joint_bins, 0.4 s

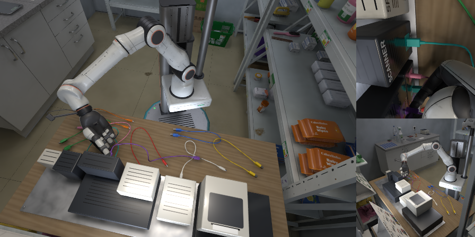R joints 67 29 87 23 92 40, 522 -449 109, 88 47 -7, -6 -4 -100, 0, tips 21 53 176, 23 81 178, 9 64 89, -15 61 79, -31 59 72. Torso joints 343. Base. Camera 866 -269 810, -54 18 -82, 23 97 5

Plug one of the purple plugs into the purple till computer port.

126 129 123 123 130 136 0 129 131 127 129 125 127 128 128 128 128 128 128 128 128 128 128 128 128 128
